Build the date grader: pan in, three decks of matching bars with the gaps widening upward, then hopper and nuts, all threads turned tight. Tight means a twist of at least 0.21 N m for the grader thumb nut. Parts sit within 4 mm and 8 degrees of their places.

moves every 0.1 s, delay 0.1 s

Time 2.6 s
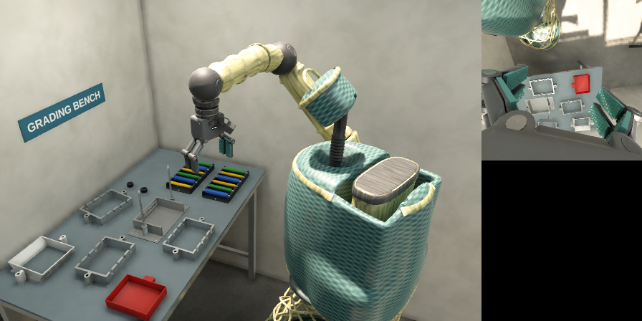C530 R475640493500600499428500431112e532595599

hold
R500498500
R500493500e500493500
R500486500e500485500
R500480500e500479500
R501475500e500478499
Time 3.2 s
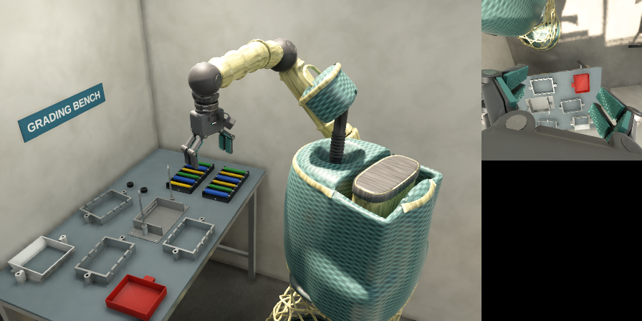C530 R475636493500600499428500431112e533592599

R500474500e501478499
R500477500e500479499
R500479500e500479500
R500480500e500479500
R500480500e500479500
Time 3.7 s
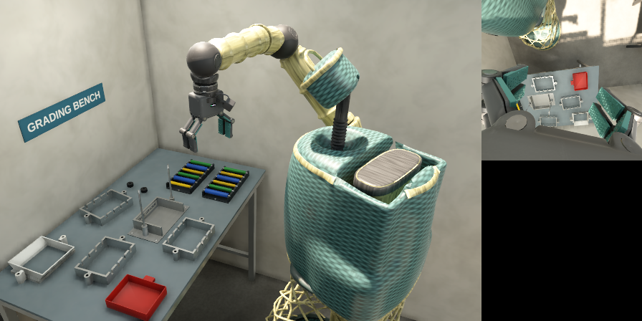C530 R475623493500600499428500431112e533580599

R501478500e500479500
R500479500e500479500
R500480500e500480500
R500480499e500480500
R500480499e500480500
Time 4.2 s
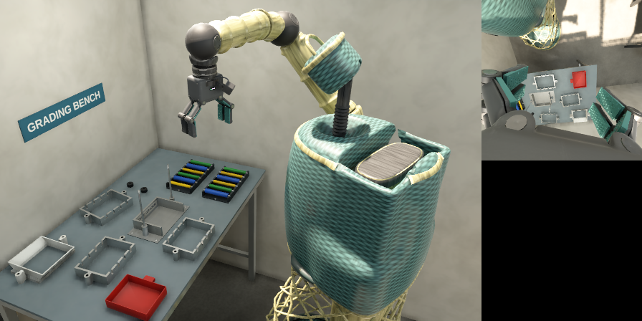C530 R475613493500600499428500431112e533569599

R500482500e499480501
R500487500e499481502
R500493500
hold
R500500500
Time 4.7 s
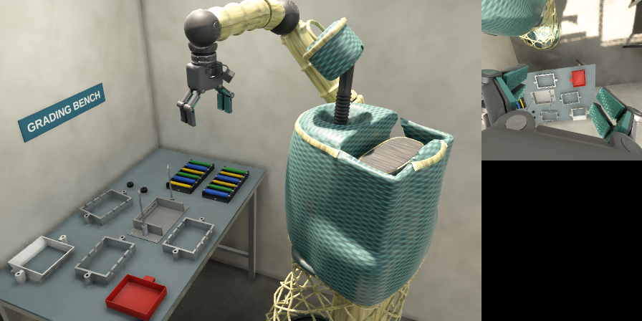C530 R475606493500600499428500431112e532560599

hold
hold
B500500501
B500500504
B500500510
B500500517
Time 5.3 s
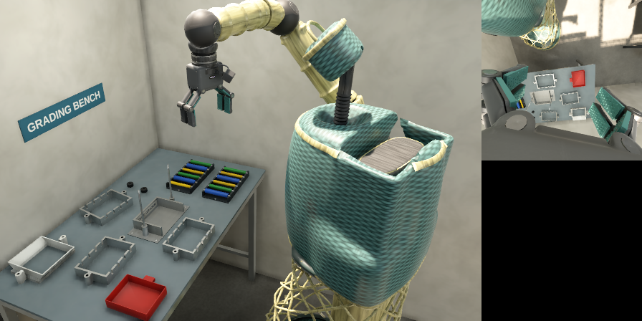C530 R475605492500600499428500430112e532560599

B500500524
R500500499 B500500530
B500500536
B500500541
B500500547
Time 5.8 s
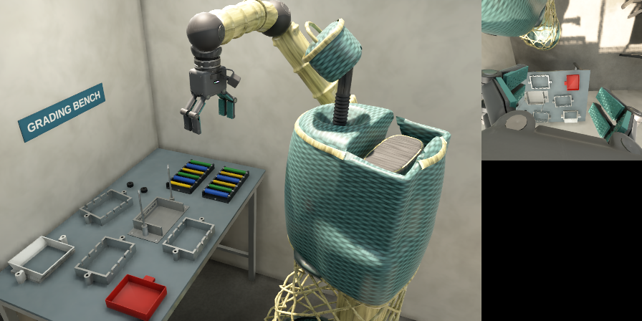C530 R479605481500600499436500423112e525560594

B500500552
R500500499 B500500557
B500500561
B500500566
B500500570
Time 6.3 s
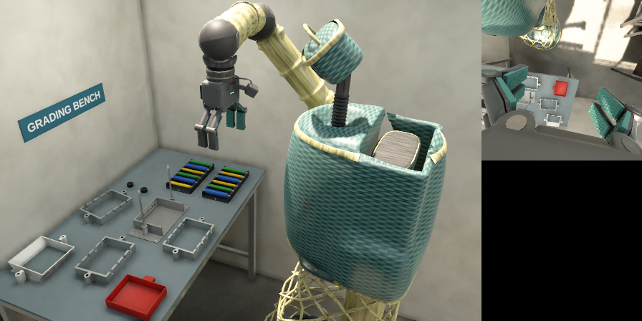C530 R489606460500600499453500412112e511560581

R501500499 B500500574
B500500577
B500500580
B500500582
B500500584
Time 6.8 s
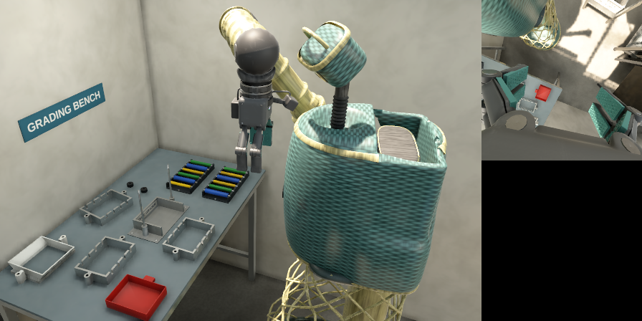C530 R506606439501600499477500403112e497560559

B500500585
B500500586
B500500587
B500500587
B500500586
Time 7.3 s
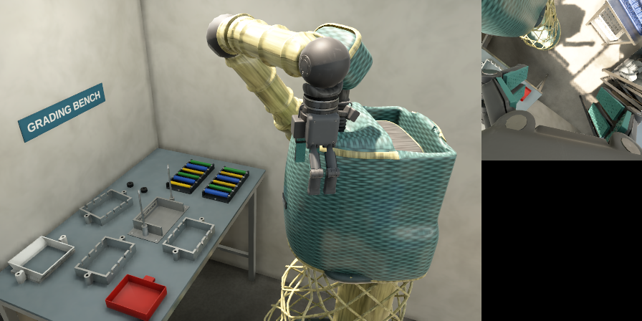C530 R539606417501600500512500401112e488560530

B500500585
B500500584
B500500582
B500500579
B500500577
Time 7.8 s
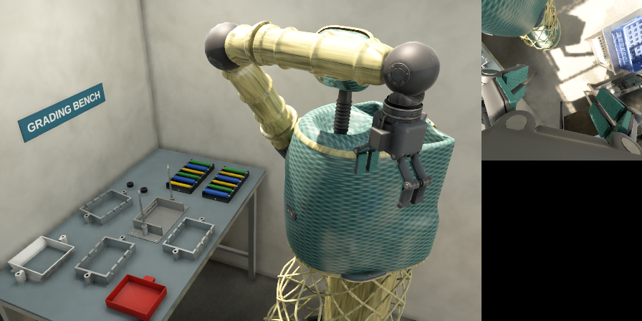C530 R569606409501600500539500408112e490560500

B500500574
B500500570
B500500566
B500500562
B500500557
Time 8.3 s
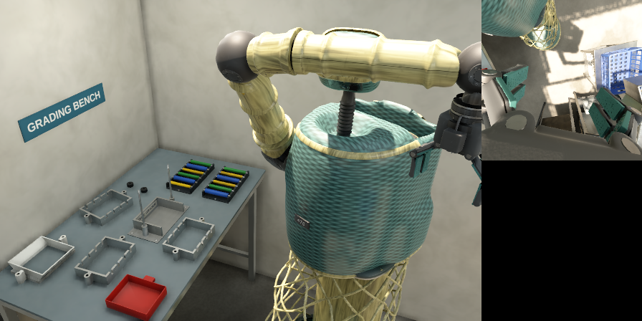C530 R601606410501600500564500423112e498560476

B500500552
R499499500 B500500547
B500500542
B500500535
B500500529
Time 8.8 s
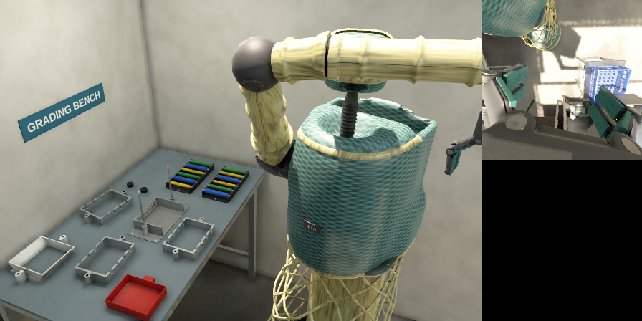C530 R620605415501600500577500436112e507560461

B500500523
B500500518
R499500500 B500500511
B500500505
B506500501
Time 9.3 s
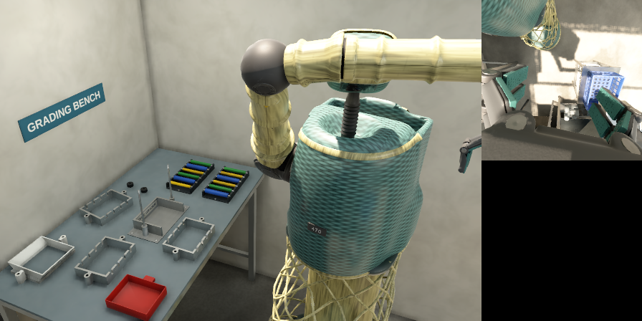C530 R627605418501600500581500442112e512560455

B517500500
B530500500
B542500500
B552500500
B559500500
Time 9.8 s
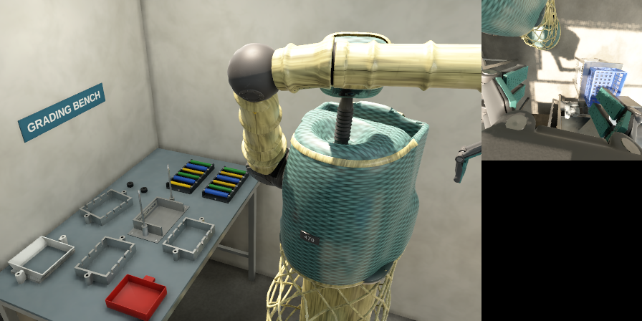C530 R619605406501600500581500442112e505560445

B563500500
B564500500
B562500500
B556500500
B548500500
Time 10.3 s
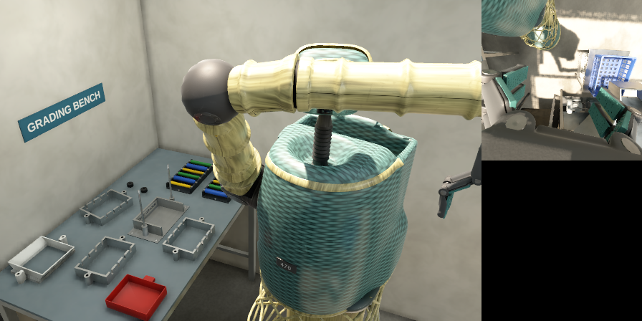C530 R599606379501600501581500442112e486560418

B538500500
B525500500
B511500500
hold
hold
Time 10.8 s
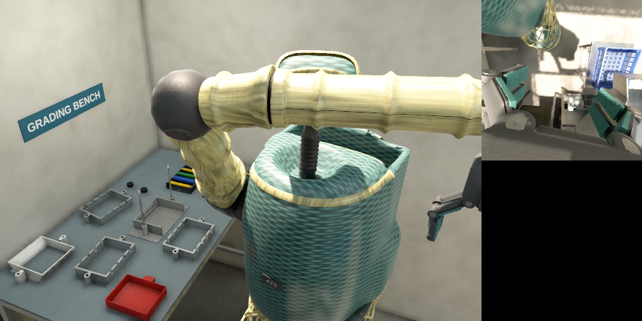C530 R591606367501600501581500442112e476560404

hold
hold
hold
hold
hold
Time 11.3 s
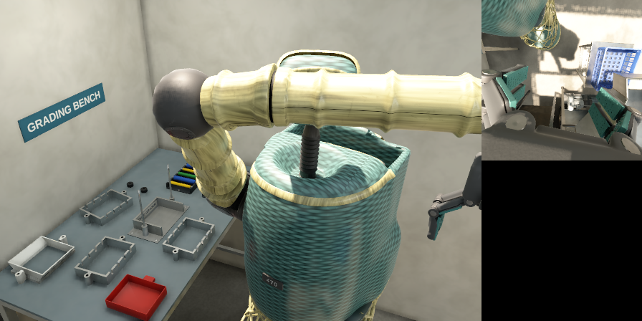C530 R591605368501600500581500442112e476560405

hold
hold
B500500499
B500500494
B500500486
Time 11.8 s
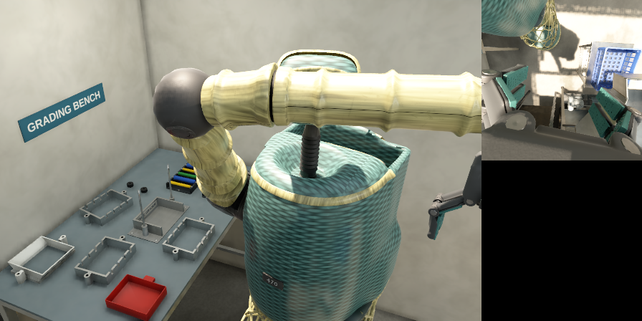C530 R591605368501600500581500442112e476560405

B500500478
B500500471
B500500464
B500500457
R499500500 B500500450
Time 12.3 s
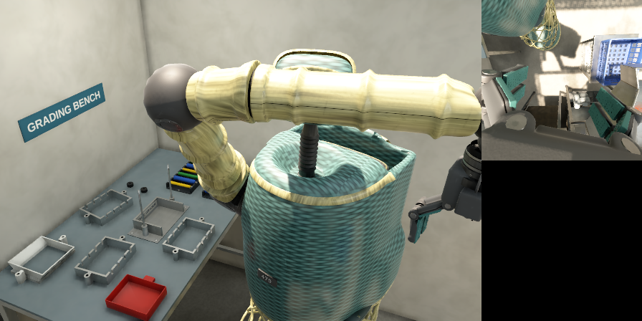C530 R581605364501600500575500434112e471560411

B500500444
B500500439
B500500433
B500500429
B500500424
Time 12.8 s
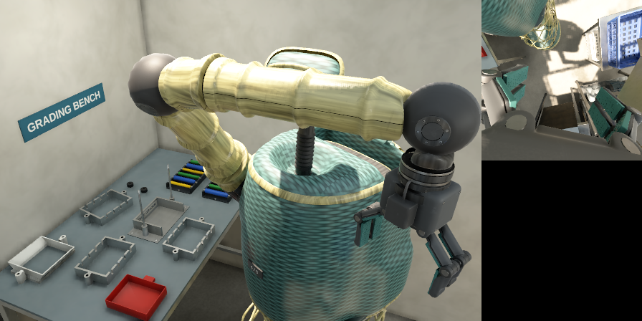C530 R556605359501600500558500419112e460560428

B500500422
B500500419
B500500417
B500500416
B500500415
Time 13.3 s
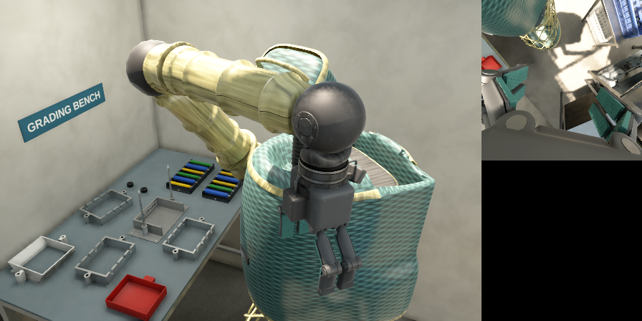C530 R523605361501600500531500405112e452560455

B500500415
B500500416
B500500418
R500500500 B500500419
B500500423
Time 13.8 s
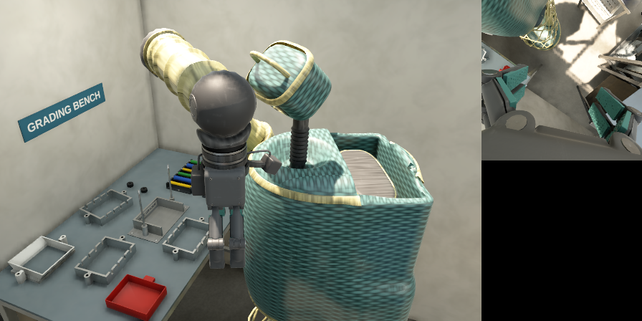C530 R494605372501600500503500400112e453560485

B500500427
B500500431
B500500436
B500500441
B500500447
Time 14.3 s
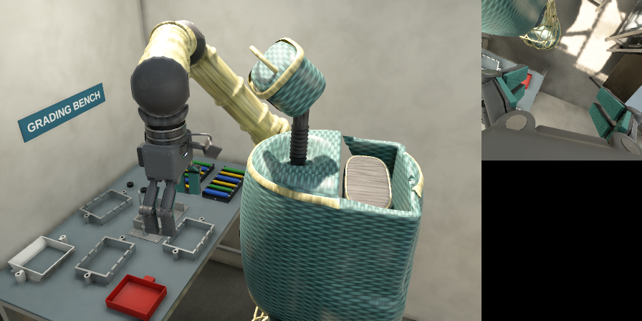C530 R468605391501600499475500403112e460560510

B500500453
R501500499 B500500460
B500500467
B500500474
B500500482
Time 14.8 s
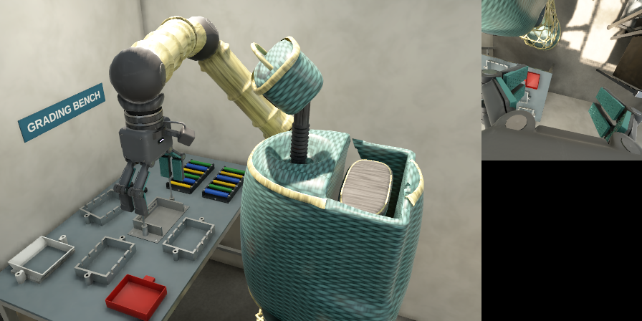C530 R457605404501600499460500408112e469560523

R500499499 B500500490
hold
R501500499
hold
hold
